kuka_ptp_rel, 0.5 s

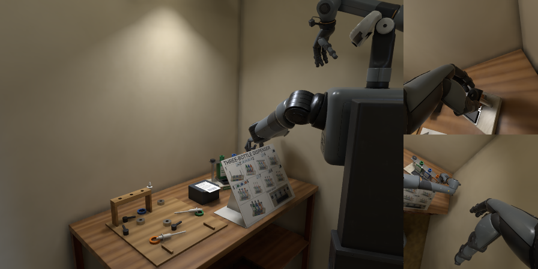R joints 143 30 -81 62 -69 104 -149, 389 115 690, -7 -39 -92, 89 39 -23, 96, tips 17 -13 122, 29 106 123, 6 107 125, -18 107 121. L joints 43 42 -41 64 23 -96 108, 655 438 171, 0 1 -100, -3 -100 -1, 32, tips 17 -22 124, 26 -71 125, 6 -71 124, -13 -41 66. Torso joints 791. Base. Camera -967 267 653, 93 29 -23, 29 -96 -1

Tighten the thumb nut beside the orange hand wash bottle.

R: PTP_REL {A1 -0.14, A2 0.17, A3 -0.02, A4 0.10, A5 -0.03, A6 -0.07, A7 -0.09}
L: PTP_REL {A1 0.19, A2 -0.18, A3 -0.12, A4 -0.32, A5 -0.03, A6 0.03, A7 -0.02}
L: GRIP(25.7)
L: SET_thumb({thumb_x -0.7, thumb_y -5.4, thumb_z 0.7})
L: SET_index({index_x -0.7, index_y 5.1, index_z 0.0})
L: SET_middle({middle_x 0.0, middle_y 4.1, middle_z 0.0})
